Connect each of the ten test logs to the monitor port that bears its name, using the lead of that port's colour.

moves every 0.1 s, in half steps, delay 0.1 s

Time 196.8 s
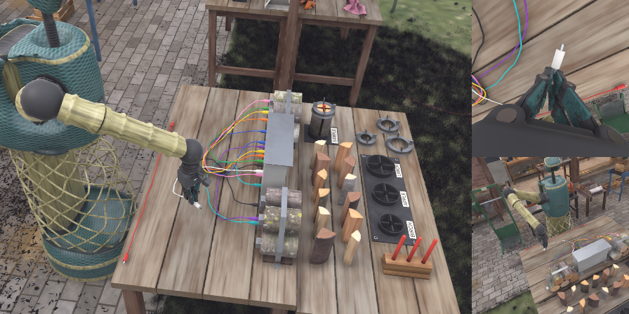C542 R479805531498600501430500428006e377689510

R601482416500454497500e553556491
R599488419500456497500e558556498
R591506428497460497500e561558504
R582528442497462497500e563562505
R567566458498460496500e563568505
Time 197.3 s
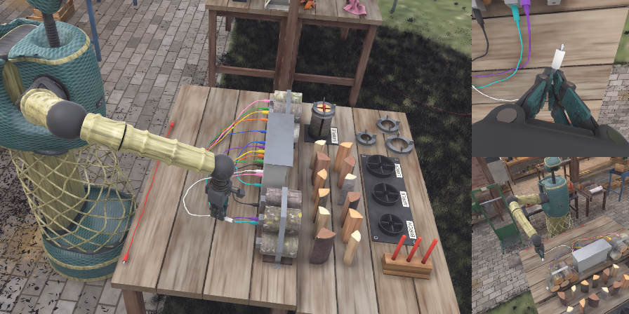C542 R505804511498600501463500407006e392705510

R554598470500460497500e558576504
R537608485499466499500e548574503
R527596494497476497500e537560504
R516570501498486496500
R509544502500494497500
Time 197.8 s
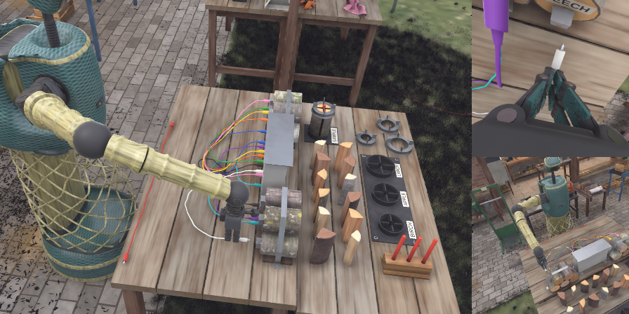C542 R515828506499600500489500401006e404723511

R503522503500498500500
hold
hold
hold
hold
hold
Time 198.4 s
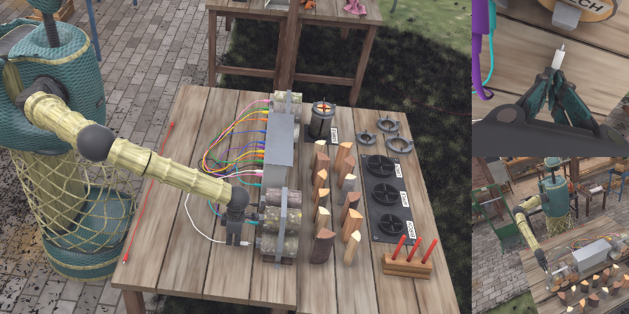C542 R515831507499600501490500400006e406724511

R512496508499498507500
R521494513501498514500
R523496513501498511500
R517498505
R511498499
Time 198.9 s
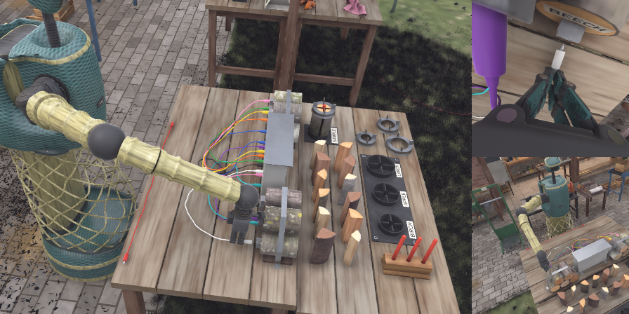C542 R519831509492600501492500400006e412727517

R513498498
R514500499
R513500501
R510498501
hold
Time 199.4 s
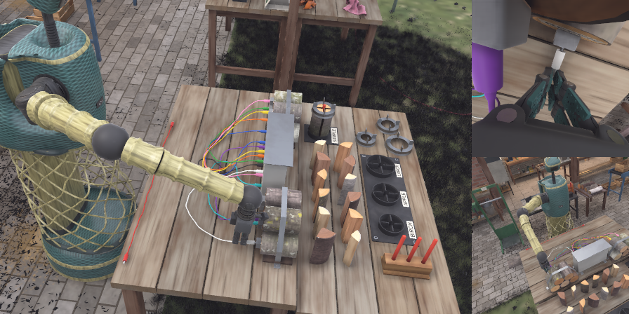C542 R521831508491600501492500400006e415729518

hold
R513498501
R517498499
R520498499
R523498499
R523498499
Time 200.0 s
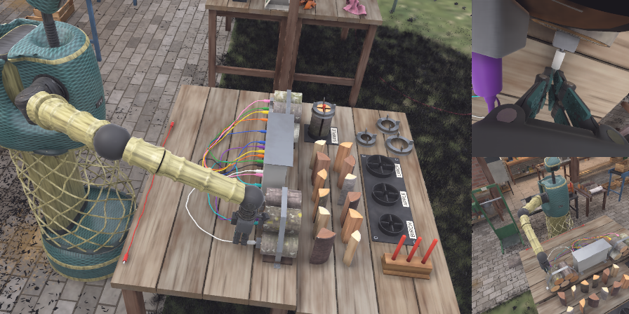C542 R522831508490599501491500400006e416731520

hold
hold
hold
R524496500
R528496498
R527498500
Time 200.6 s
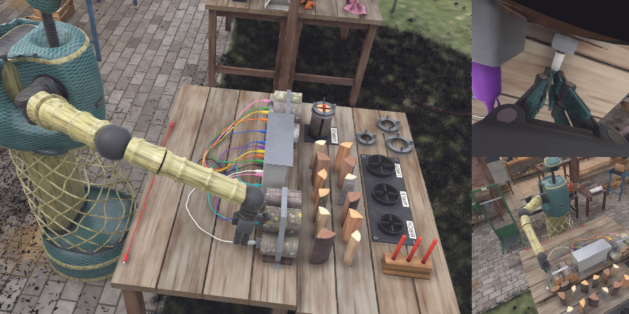C542 R523830508490599501492500400007e417731521

hold
hold
R511500499
R501500501498500493512
R500500503
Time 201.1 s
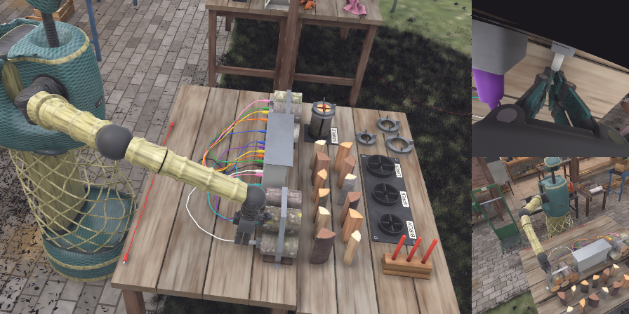C542 R523830508491600501492500400006e416730520

Re492502491
R499500499
hold
R499498499
R497494500
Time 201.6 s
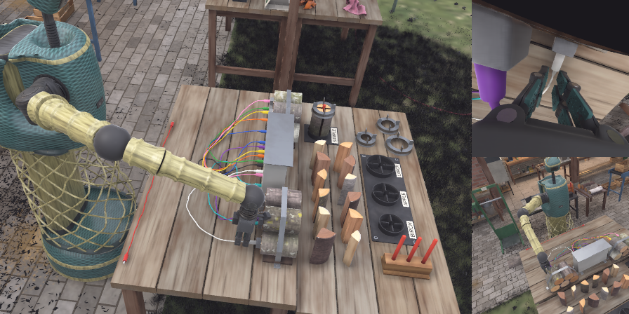C542 R523831508493600500492500400018e415730518

R494482500500502500500
R490464502500504500500
R482436505500510500500
R474412509500518500500
R458398508500530500500e442428481
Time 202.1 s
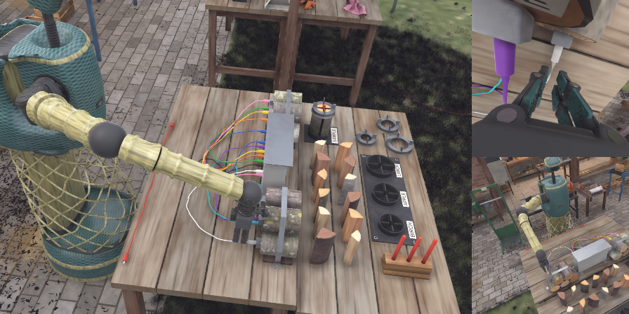C542 R520821508493600501486500401018e409720517

R445400505499540499512
R431428500499542499500
R418462499500538500500
R402494498500540500500e410460460
R389514495500546500500
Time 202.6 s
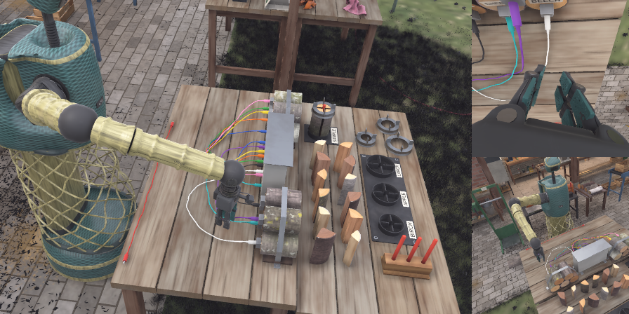C542 R502802508496600502453500412030e388703508

R378526493500550500500
R376530494500550500500e400472465
R378532498500548500500e402478466
R379534497500548500500e405478474
R379534494499550501500e410478481
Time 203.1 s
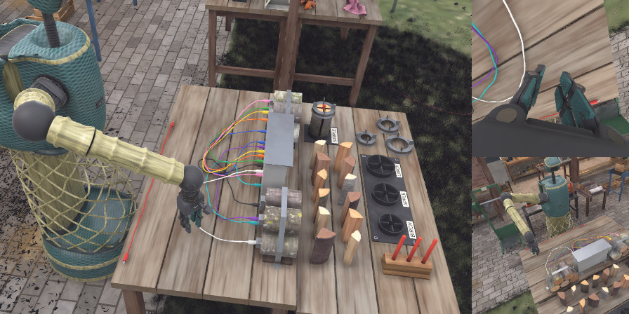C542 R470810506499600503419501441030e362695498

R378534496497550503500e413478487
R379532497499550501500e417476493
R379534497499548501500e422474500
R382538494496548502500e432474507
R389542495497546503500e448474510
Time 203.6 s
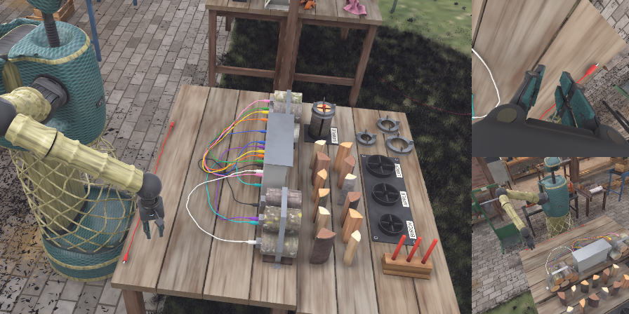C542 R437819503501600502401501484030e339689497

R409548497497536503500e471482509
R433552497497526503500
R462546498499514501500
R487534499
R497520500
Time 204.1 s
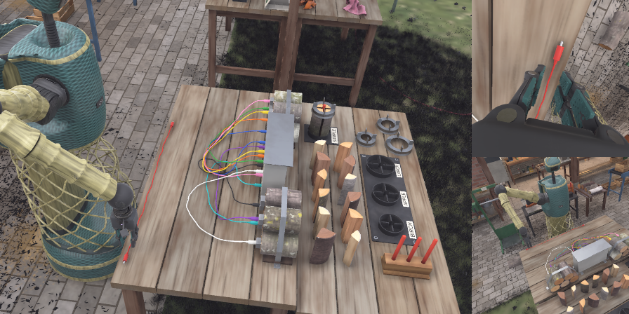C542 R419832502501600500400501509030e337687497

R500506500
hold
hold
R500512497500500500490e504512493
R501524493e512520489
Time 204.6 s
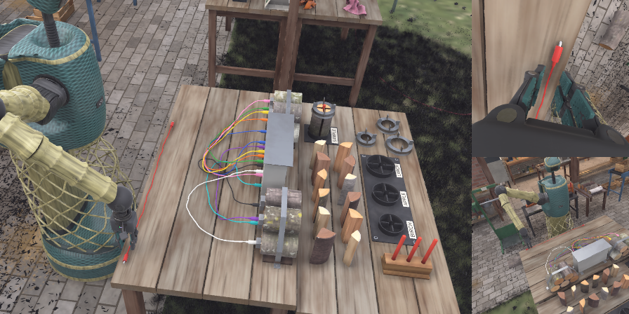C542 R419834502500600500400500509030e338688497

R500528494e514518491
R501524499e514512494
R500516503e512510495
R500510503e507504498
R499506501e506504500
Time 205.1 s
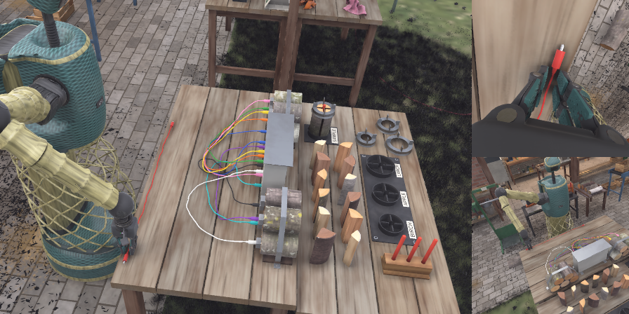C542 R419840501500600500400500509020e341692495

Re503502500
R500502500
R500502500500500500480
hold
hold
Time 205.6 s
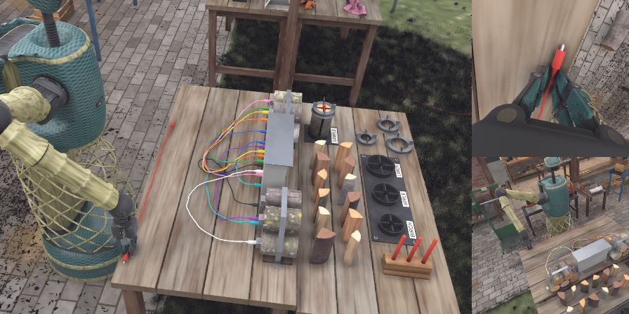C542 R419841500500600500400500509006e341692495

hold
hold
hold
R501482501
R503458503500494500500e473486506
R509426505500482500500e455480508
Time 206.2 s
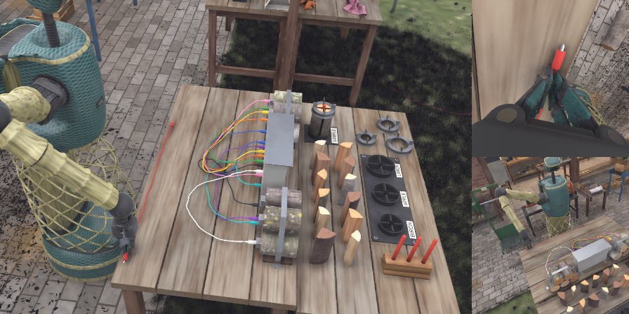C542 R420837500500600500400500507005e339690496

R520404510500472500500e451478510
R548402521500462500500e476484508
R576414533500452500500e512494505
R600438541500450503500e551504503
R615458546500450500500e578512503
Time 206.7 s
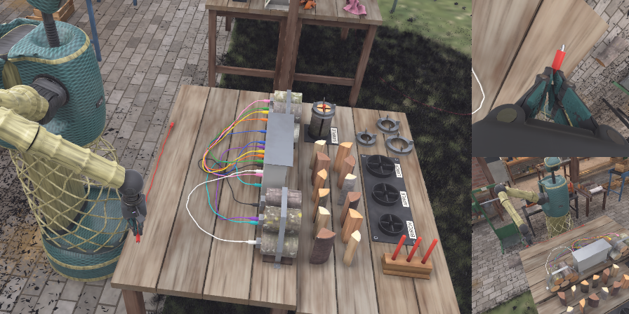C542 R435814507500600500404500471005e338687498

R619472550501450499500e591514509
R619476550501448499500e596514513
R619478550501448499500e597516517
R620480551500450497500e599516521
R620482551500450497500e599518527
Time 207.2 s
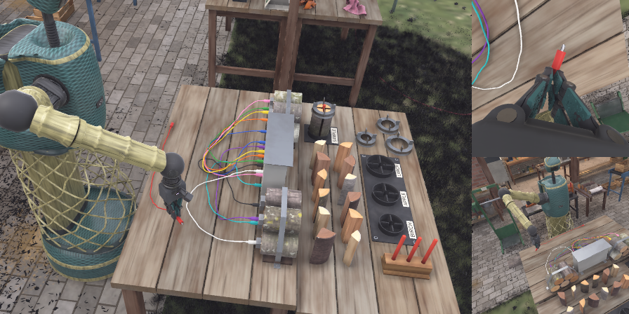C542 R466807521499600500428499430005e364690503

R622480553500450497500e598520531
R620482551501450499500e597526536
R622484550501450499500e599528540
R622492550500450497500e599534543
R619500547500452497500e597540544
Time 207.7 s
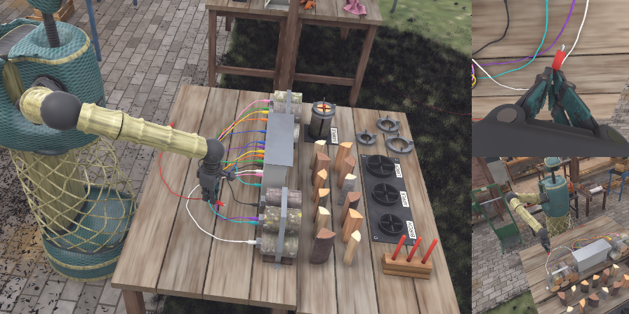C542 R498803536499600500468500405005e391697514

R603520535500460497500
R583536521500472497500
R554540508500484497500
R531532501
R513516498500498497500
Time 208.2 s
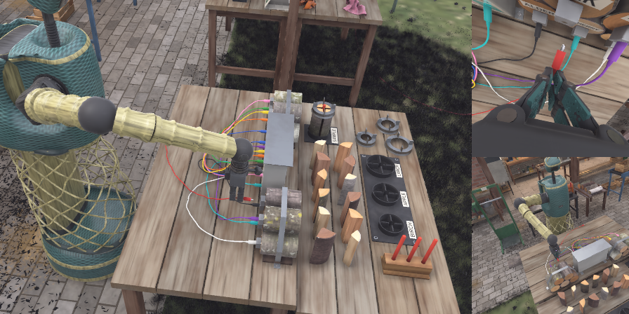C542 R518811542499600500490500400005e408707522

hold
hold
hold
R512500505500496500500
R520500510500492500500
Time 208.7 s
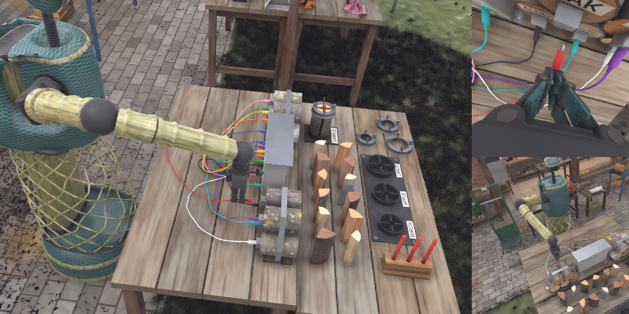C542 R519811542500600500492500400005e409708523

R522500509
R520498502
R515498498
R515498498e510512504
R514500499e510512504
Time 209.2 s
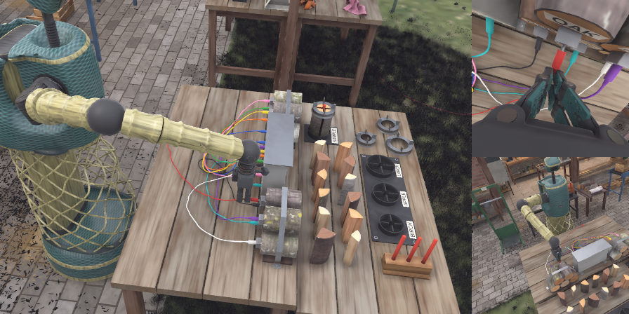C542 R524811542500600500494500400005e413711525

R517500499e509510505
R518500498
R520500499
R517498499
hold
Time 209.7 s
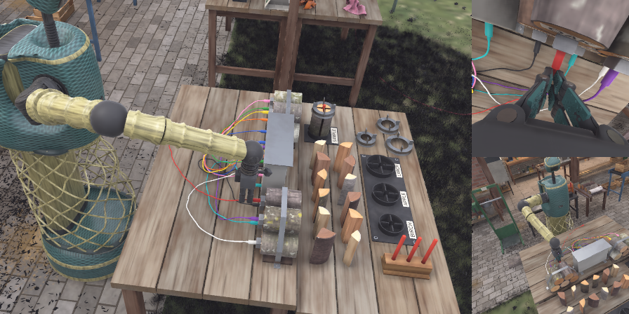C542 R525811542498600500494500400005e415713526

hold
hold
R506498500
R501498501498500496512
R499498501
hold
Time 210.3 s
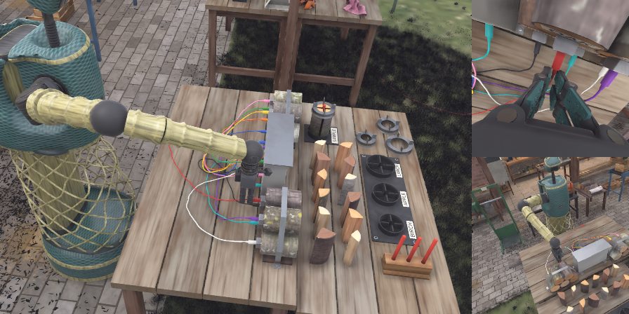C542 R526811543500600500494500400018e414712526

hold
R497500497
hold
R496496502
R488482505
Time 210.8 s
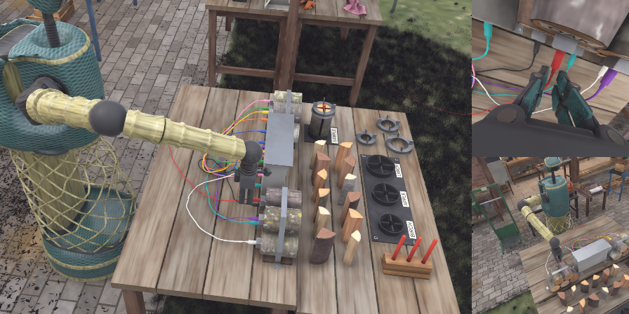C542 R525811542500600500494500400018e413711526

R476468508500498500500
R458456526500492500500
R440452549501484501500e452454481
R429464576501474501500e454458483
R426484598500464500512e464464492
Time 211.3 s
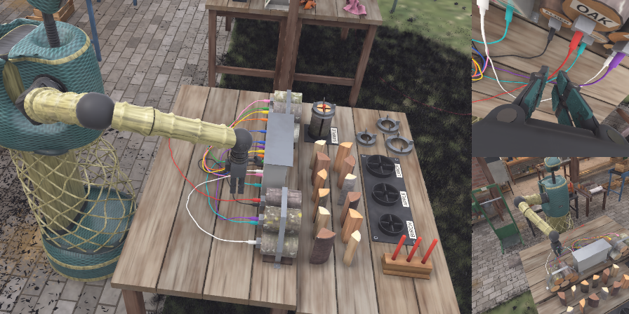C542 R512801552500600500506500400018e403701522

R428502610500460500500e479470503
R433512614501460501500e491478508
R434516616500460503500e501484511
R434520616500458503500e506488514
R434520616501458501500e510490519
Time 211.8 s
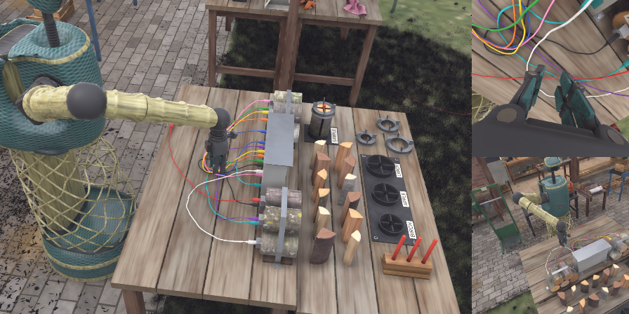C542 R493804581500600499542499409030e401694524

R434520613501460501500e514490523
R434520613501460501500e520492529
R436522614501460501500e526492534
R436524614501460501500e532496539
R435524611501458501500e534496543
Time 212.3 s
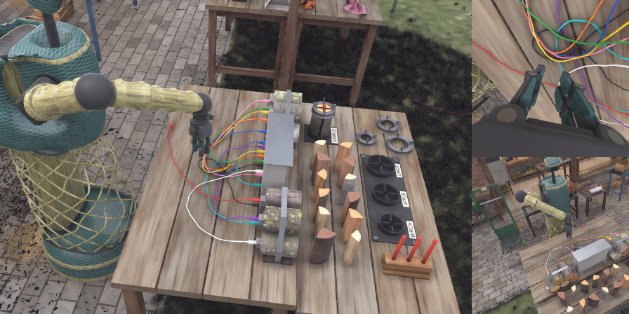C542 R475810611500600499573499431030e406691534

R434524613501458501500e538498550
R434524613501460501500e543500557
R436524614501460501500e545500561
R437524613501460501500e546502568
R435522611503460500500e545504575
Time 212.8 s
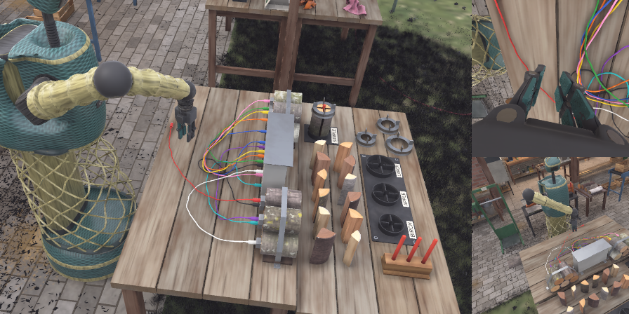C542 R456817641500600499593500464030e418690551

R435524611503460500500e547508579
R435528611501460501500e549514586
R439534607501462501500e546518592
R450542589501470501500e543522587
R461548567501480501500e538526571
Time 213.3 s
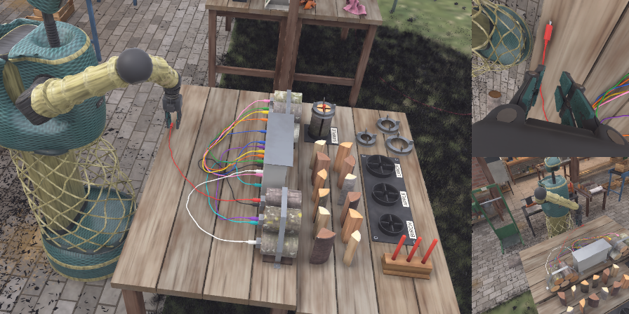C542 R439826669500600499600500498030e429693575

R479544538503488500500e528526547
R494538513e517522523
R499520501e509514505
R500506500500500500500
hold
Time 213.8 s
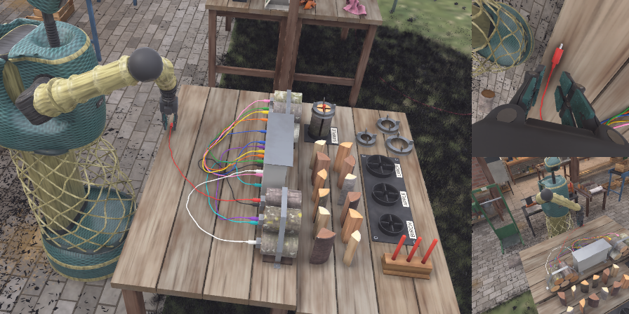C542 R436833674500600500600500503030e434698582

hold
R499514501500506500490
R499530501500510500500
R499532501500508500500
R499526501500504500500
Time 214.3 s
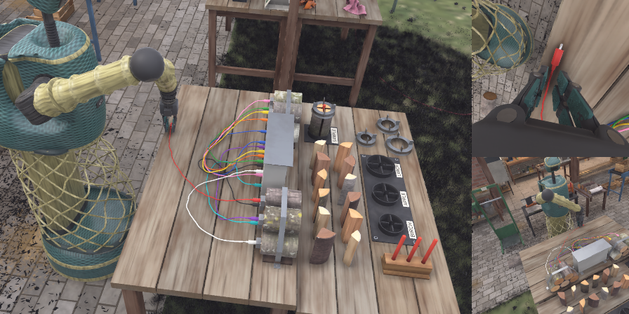C542 R436838675500600500600500498020e435700585

R499518501e507512504
R500512500
R500506500
R500504500
R500502500500500500480
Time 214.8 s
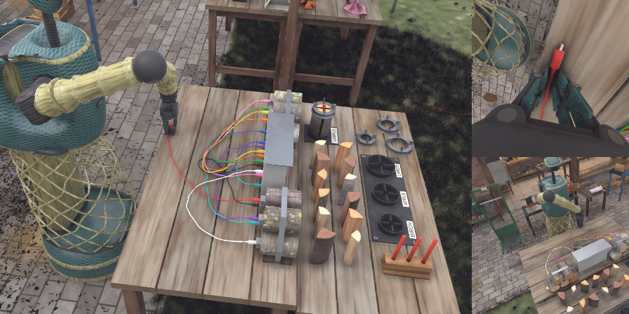C542 R436841675500600500600500498020e436702586

hold
hold
R499502501
hold
hold
R500484500500502500500
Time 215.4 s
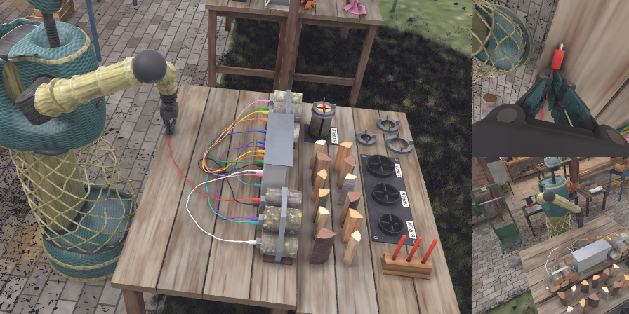C542 R436841675500600500600500498006e436702586

R501462501500504500500
R506434500500516500500e476464473
R514414494500528500500e465454464
R539406484500540500500e459452456
R562410475499548501500e461460454
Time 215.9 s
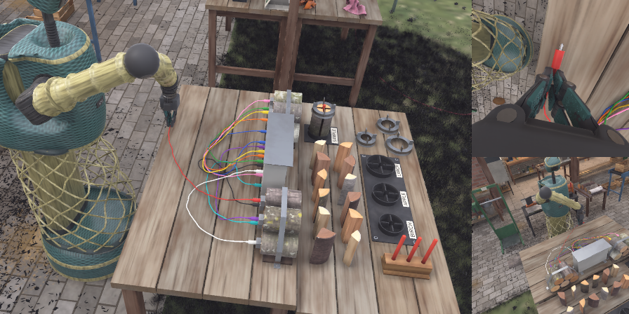C542 R440823673500600500598500478006e429691579

R585430468499554501500e471474458
R601450462500554500500e481486467
R609468456500554500500e490496475
R611478454499554499500e496502486
R612482455499554499500e501504493
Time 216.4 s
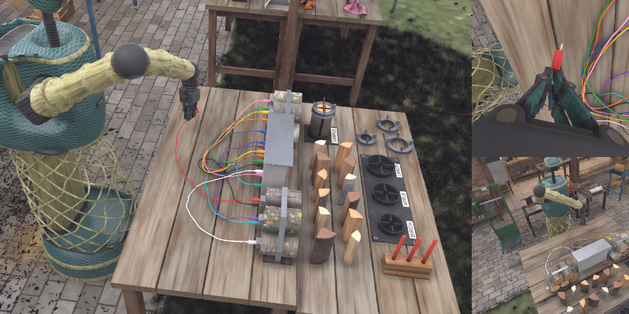C542 R467810663499600501574501433006e425688570

R612482455499554499500e504506501
R614480457499554499500e507508504
R614480454499554499500e510510509
R614482454499554499500e514512515
R612486455499554499500e518518519
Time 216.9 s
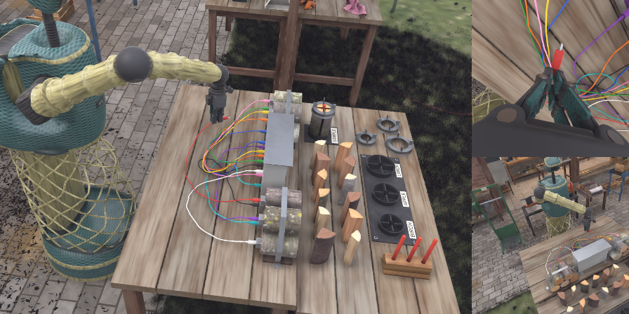C542 R498804651499600500532501405006e427692571

R612494458497552497500e524526524
R608506460497550497500e529534528
R592522469500538497500
R571536480500526497500
R545536489500514497500
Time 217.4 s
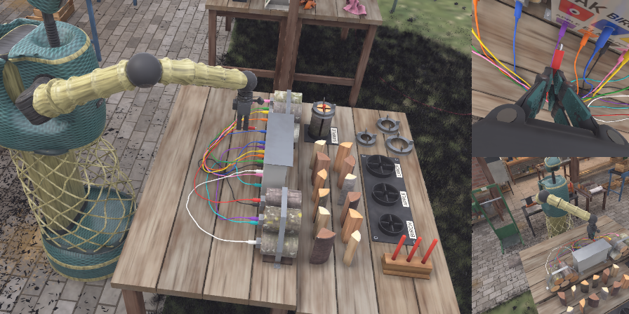C542 R524807642499600501493501400006e435702577

R524530497
R507518501499500499500
R501506501
hold
hold
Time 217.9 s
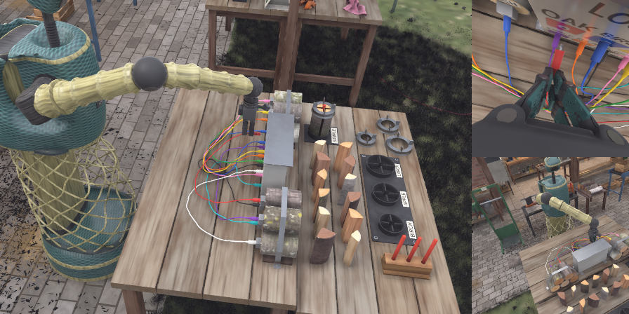C542 R528812642500600500491500400006e437705579

R506500505500504500500
R510498509500508500500
R513498509500506500500
R513500506
R514500502
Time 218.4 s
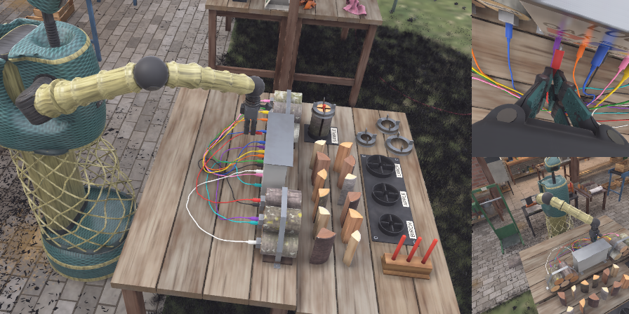C542 R530811643500600500487500401006e438706582

R514500499
R513500498e506512500
R513500498e506512500
R514500499e504510504
R515500498e506510505
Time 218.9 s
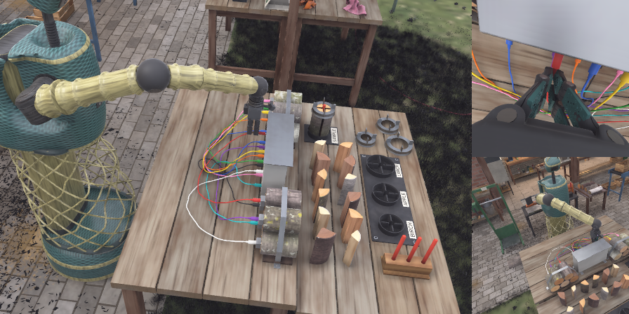C542 R533811643499600500487500401006e440709583

R518500498e504510504
R520500496500502497500
R515500498
hold
hold
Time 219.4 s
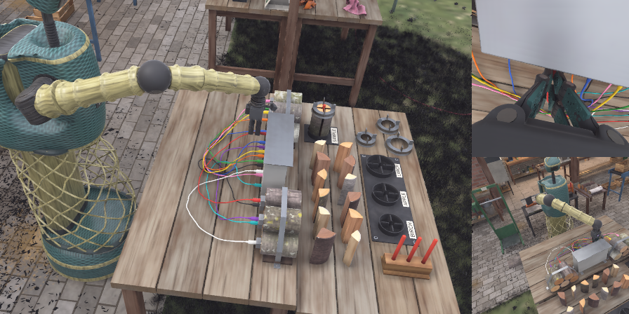C542 R535811643498600500486500401006e440711584

R507500498
R500500500500500497512
R499500499
hold
R497498500
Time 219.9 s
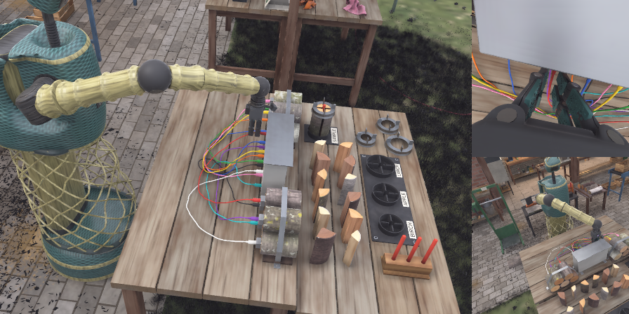C542 R535812643499600500486500401018e440710583

hold
hold
R499496501
R492482500
R482464502499500499540
R465438503499500499540e472450483
